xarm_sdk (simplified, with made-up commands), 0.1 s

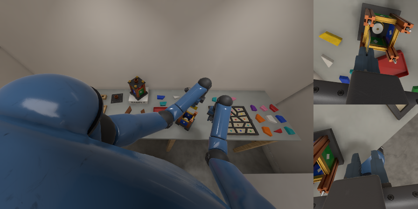R 591 -138 178, -1 -8 -100, -9 -99 8, 21. L 616 20 224, 0 0 -100, -100 10 0, 2. Base. Camera 92 37 891, 48 28 -83, 51 -86 0
right.set_servo_cartesian([591.3, -138.0, 178.1, 175.6, -0.1, -5.3])
right.set_gripper_position(189)
left.set_servo_cartesian([615.9, 20.1, 224.4, 179.9, -0.1, -95.5])
left.set_gripper_position(17)
base.move(0.0, 0.0, 0.0)

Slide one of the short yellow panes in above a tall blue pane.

right.set_servo_cartesian([591.4, -138.5, 178.0, 175.6, -0.1, -5.3])
left.set_servo_cartesian([616.1, 20.2, 223.0, 180.1, -0.5, -95.5])
left.set_gripper_position(0)
base.move(0.0, -0.3, 0.0)
